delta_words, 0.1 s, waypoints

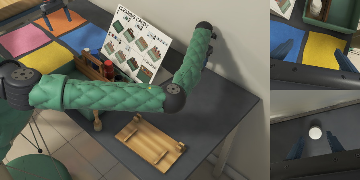R 342 1065 1225, 5 100 5, 72 0 -70, 60. L -396 904 1343, 29 92 -28, -68 0 -73, 110. Base. Camera 1929, 0 72 69, 100 0 0

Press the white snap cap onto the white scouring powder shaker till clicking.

R left 1 down 10 tipaway 0 L right 0 tipaway 0 B500500500
